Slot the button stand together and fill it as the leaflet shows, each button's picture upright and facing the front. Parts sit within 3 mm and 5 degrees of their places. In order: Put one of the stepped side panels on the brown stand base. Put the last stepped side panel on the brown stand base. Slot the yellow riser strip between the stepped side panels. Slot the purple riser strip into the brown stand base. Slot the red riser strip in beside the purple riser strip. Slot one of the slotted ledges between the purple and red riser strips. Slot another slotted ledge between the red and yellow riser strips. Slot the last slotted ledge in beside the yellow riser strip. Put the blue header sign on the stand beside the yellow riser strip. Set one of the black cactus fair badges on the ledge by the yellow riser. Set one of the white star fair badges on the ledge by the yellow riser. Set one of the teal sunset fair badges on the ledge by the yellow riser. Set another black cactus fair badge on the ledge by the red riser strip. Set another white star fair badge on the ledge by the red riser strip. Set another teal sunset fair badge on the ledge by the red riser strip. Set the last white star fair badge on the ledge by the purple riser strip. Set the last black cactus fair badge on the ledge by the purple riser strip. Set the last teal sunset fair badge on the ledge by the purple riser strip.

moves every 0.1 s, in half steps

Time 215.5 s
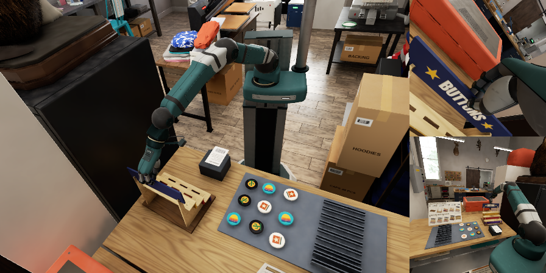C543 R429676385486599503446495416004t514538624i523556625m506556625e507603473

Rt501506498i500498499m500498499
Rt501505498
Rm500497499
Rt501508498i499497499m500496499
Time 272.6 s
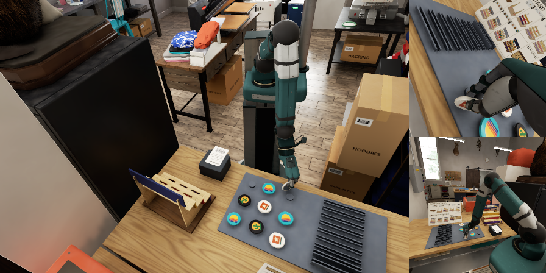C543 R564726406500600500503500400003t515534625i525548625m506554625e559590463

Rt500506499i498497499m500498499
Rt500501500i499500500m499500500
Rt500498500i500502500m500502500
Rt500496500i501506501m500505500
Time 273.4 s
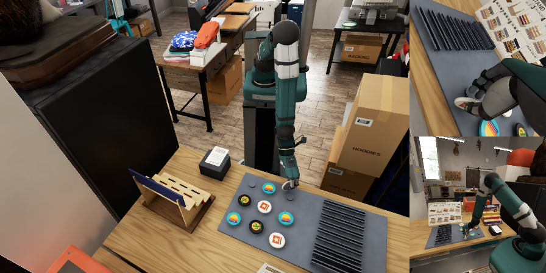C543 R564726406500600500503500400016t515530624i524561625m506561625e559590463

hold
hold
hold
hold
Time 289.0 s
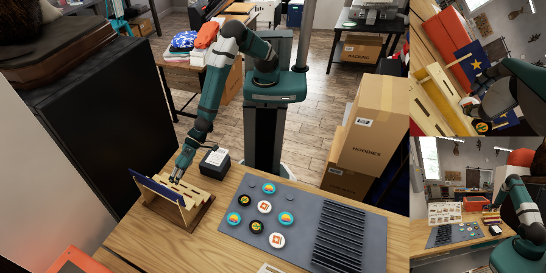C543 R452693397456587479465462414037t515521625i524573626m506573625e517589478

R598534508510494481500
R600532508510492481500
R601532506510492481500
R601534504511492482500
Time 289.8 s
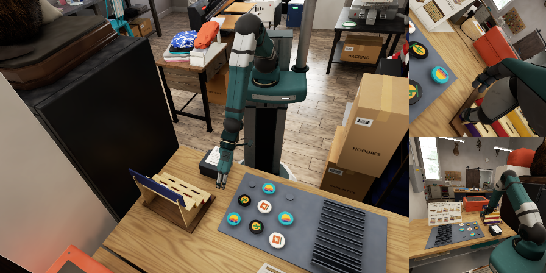C543 R496709401483598489469484406045t515517625i524577626m506577625e530585474

R601532504513490484500
R602534507515490486500
R602534507515488486500
R603534505515488486500
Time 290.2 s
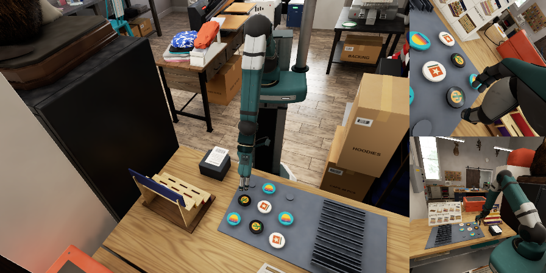C543 R518716403493600499476497403045t515517625i524577626m506577625e538586470

R605534505516488489500
R601534504516488489500
R583526503512492492500
R560518503509494494500
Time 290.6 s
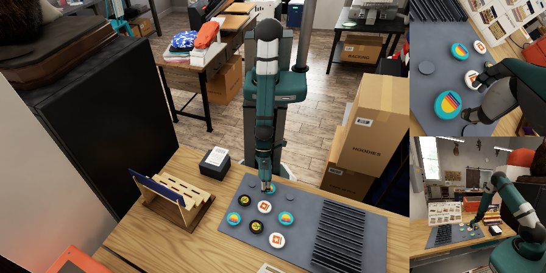C543 R538723405501600510484510402045t515517625i524577626m506577625e546588466

R534510502
hold
hold
hold
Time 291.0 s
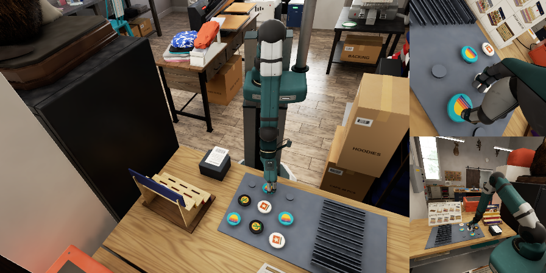C543 R543724405502599512485512402045t515517625i524577626m506577625e548589465

R502524498
R502548500500498500500
R500546500
R500528500
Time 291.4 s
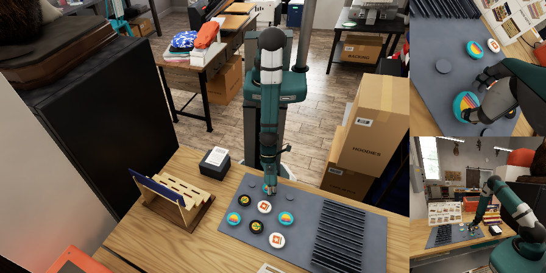C543 R543732405502599512486512402045t515517625i524577626m506577625e547594460

R500516502498500500500
R501510504496500501500
R501508504494500501500
R501506504
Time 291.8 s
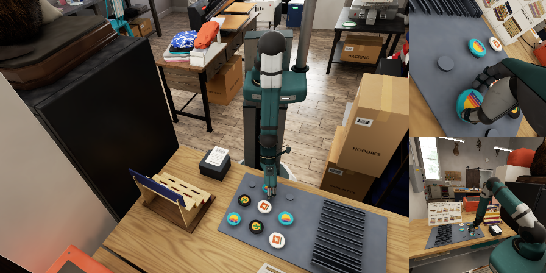C543 R543735405501600509486510401045t515517625i524577626m506577625e547596459

hold
hold
hold
R499500504t500505500i500497500m500497500
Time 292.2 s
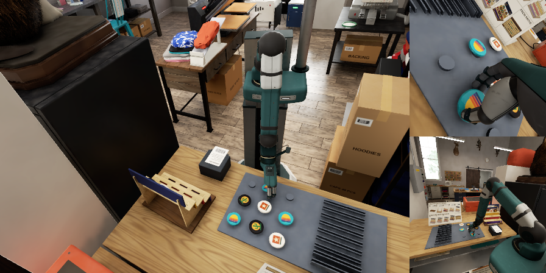C543 R543735406501600509486509401045t515517625i524577626m506577625e547597459

R499500506498500500500t500508500i500495500m500495500
R501500506i500494500m500495500
R501498506496500501500t500506500i500494500m500495500
R501498506496500501500t500506500i500494500m500495500
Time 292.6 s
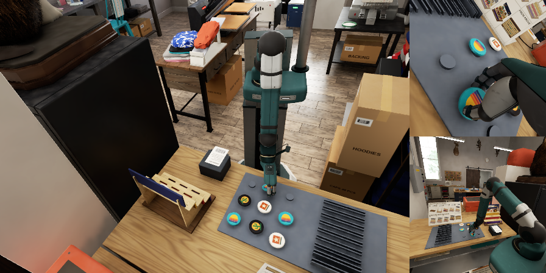C543 R543735407501600507486507401033t515524625i524571626m506572625e547596459

R501496508496500501500t500506500i500494500m500495500
R500488512492500501500t500506500i500494500m500498500
R501476514489500502500t500502499i500498499
R501472514492500501500t500506498i500496499m500496499
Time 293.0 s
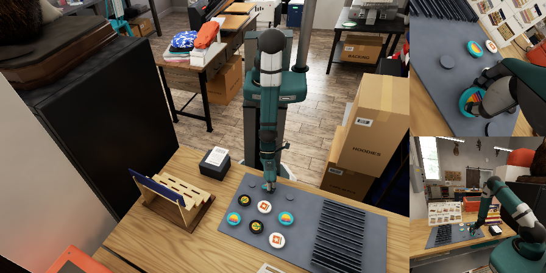C543 R543732409500600501486501401022t515530625i524565626m506568626e547594461

R501476516t500507498i500497499m500495499
R501480516t500503500i500496500m500495500
R501484518t500501501i500497501m500496501
R501488518t500501501i500497501m500496501
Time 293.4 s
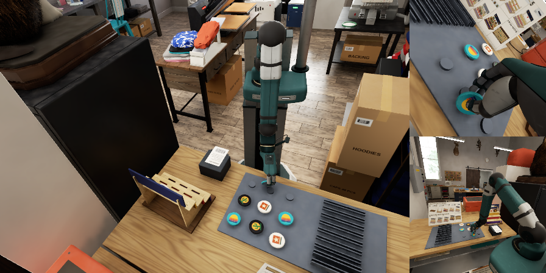C543 R544727413500600500486500401013t515534624i524561625m506563625e547589464

R501494514t500503500i500496500m500495500
R501498508t500504500i500494499m500494499
R499498504t500504500i500494500m500494500
Rt500504500i500495500m500495500
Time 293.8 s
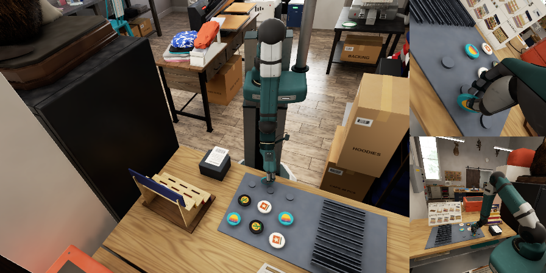C543 R544726415500600500486500401005t515537625i524556625m506557626e548588465

Rt500501500i499500500m500499500
Rt500505498i499499499m500499498
Rt501509496i499497498m500497497
Rt501511496i499495498m500496497
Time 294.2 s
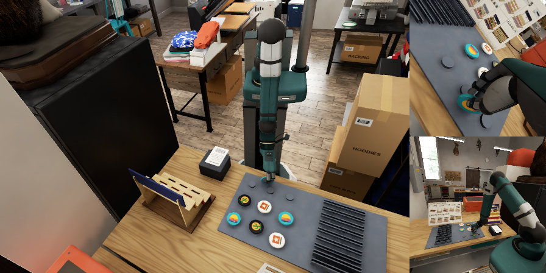C543 R544726415500600500486500401003t515538624i524556625m506556625e548588465

Rt501509497
R496498497500502500500
R474488485496506499500t500507498m499496499
R454480471494510501500i499496499m499497499
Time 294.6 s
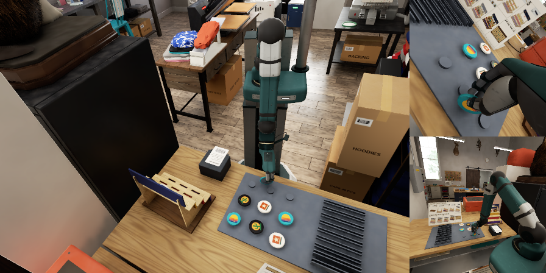C543 R542725413500600499484499401003t515538624i524556625m507556625e546588466

R451486471494510501500t500506498
R458496474496508501500m500497499
R476512485498506500500i500497499
R491522496
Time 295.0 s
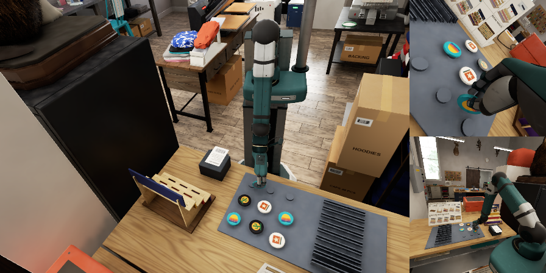C543 R534724408500600496477496403003t515538624i523555625m506556625e543589465

R496520501
R496516501
R496516501
R496516501t501505499
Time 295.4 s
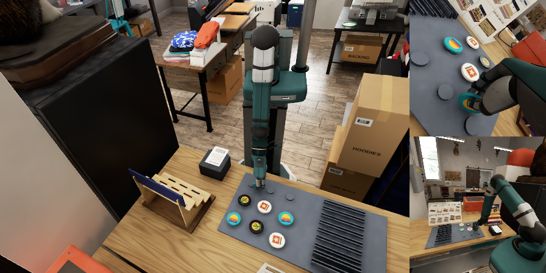C543 R533728408499600496477496403003t515538624i524556625m506556625e542592463

R487512504500502500500
R477508506500506500500
R472506507500506500500m500498499
R474506507500506500500
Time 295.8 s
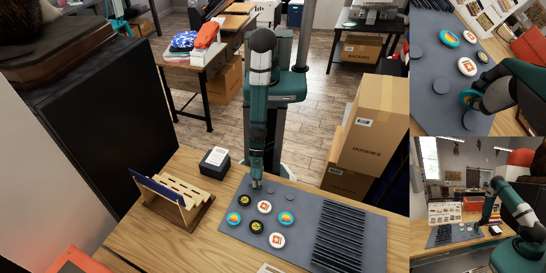C543 R529730409499600496474496404003t515538624i524555625m506556625e539594462

R477506506500506500500
R477506506500506500500
R476506508500506500500
R476506508500506500500
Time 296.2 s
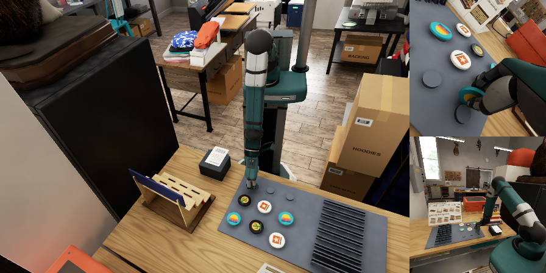C543 R524732411499600496469496405003t515538624i524555625m506556625e536595462

R479506506
R480506507500504502500
R487504504
hold
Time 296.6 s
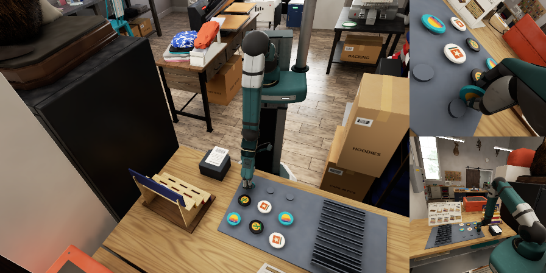C543 R520733412499600496467495406003t515538624i524555625m506556625e534596462

hold
hold
Rt500503499i499498499m500499499
Rt501500500i500499500m500499500
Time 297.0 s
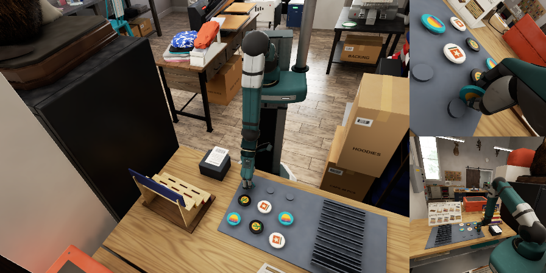C543 R520733412498600496467495406003t515538624i524555625m506556625e534596462

Rt500498500i500502500m500502500
Rt500497500i500504500m500504500
Rt500497500
Rt500498500i500503500m500502500
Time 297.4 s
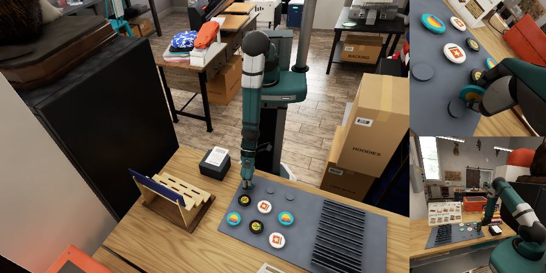C543 R520733412498600496467495406009t515535624i524559625m506560625e534596462

hold
hold
R500492500
R500482500
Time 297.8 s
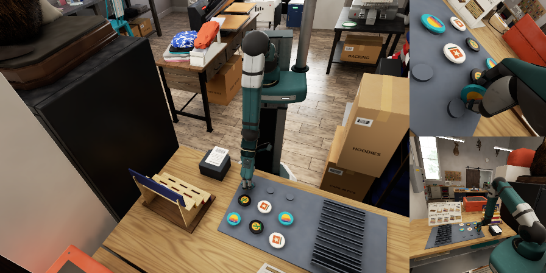C543 R520732412498600496467495406011t515534624i524560625m506560625e534595463

R500474500
R500472500
R500478500
R502490500
